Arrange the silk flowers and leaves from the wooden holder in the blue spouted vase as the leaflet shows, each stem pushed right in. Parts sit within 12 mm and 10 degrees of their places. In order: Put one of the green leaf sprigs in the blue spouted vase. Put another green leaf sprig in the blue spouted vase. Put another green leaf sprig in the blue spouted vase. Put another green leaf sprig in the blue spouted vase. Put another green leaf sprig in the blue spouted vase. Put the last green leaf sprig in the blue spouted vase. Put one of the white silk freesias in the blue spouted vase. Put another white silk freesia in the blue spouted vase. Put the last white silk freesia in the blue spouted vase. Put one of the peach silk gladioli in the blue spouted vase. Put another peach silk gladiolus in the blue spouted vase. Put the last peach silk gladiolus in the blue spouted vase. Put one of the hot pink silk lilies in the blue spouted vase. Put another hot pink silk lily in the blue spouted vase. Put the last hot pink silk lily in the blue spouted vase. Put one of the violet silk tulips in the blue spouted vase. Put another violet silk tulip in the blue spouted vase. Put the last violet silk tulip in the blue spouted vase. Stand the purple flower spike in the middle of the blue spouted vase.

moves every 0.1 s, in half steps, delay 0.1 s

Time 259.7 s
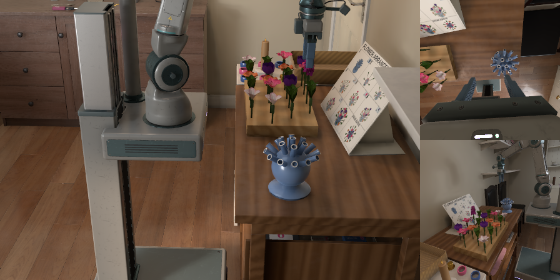C527 R572632628499600499496499400061e491551651

R510524609499488506500
R509532606499486506500
R508538603499486506500
R508544602500486504500
R507548601501486503500
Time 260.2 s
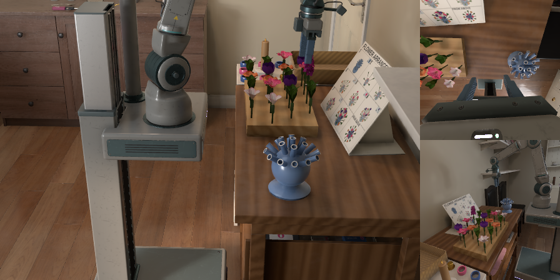C527 R575639656494600497508498400061e495552657

R503552599503486499500
R504554597503486497500
R504554597502486496500
R504554597502486494500
R504554597503488493500e520518545
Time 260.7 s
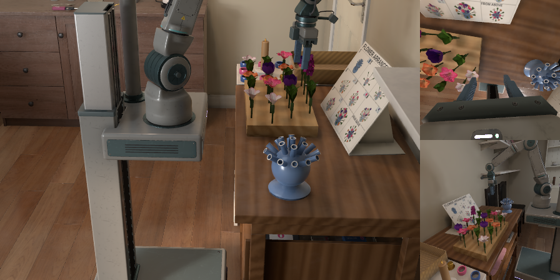C527 R576654683495600497521499402061e502555666

R503554595505490493500e521520548
R504556591504492495500
R505560580502494496500
R502554555
R500544530
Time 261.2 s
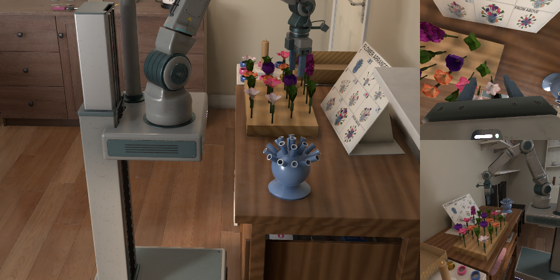C527 R577669706499600499528499404061e508561679

R501524509
hold
hold
hold
hold
hold
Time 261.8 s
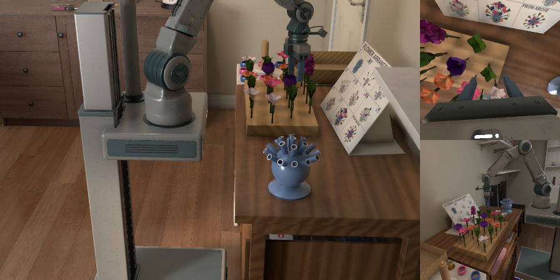C527 R577673708500600500528500404061e511563682

hold
R497524503
R494548504501500498500
R496562505
R497560501
R500552500
